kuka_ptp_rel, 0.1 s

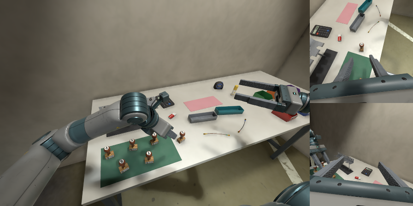R joints -18 47 61 120 -63 67 -34, 441 -504 327, 80 60 -7, 60 -80 -2, 128. L joints 66 3 -66 123 -123 94 41, 444 -190 169, 21 -52 -83, -90 -43 5, 60. Torso joints 666. Camera 135 -30 603, 74 -24 -62, -31 -95 0

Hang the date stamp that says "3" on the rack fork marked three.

L: PTP_REL {A1 -0.51, A2 0.31, A3 -0.64, A4 -1.75, A5 0.20, A6 -2.29, A7 -3.42}
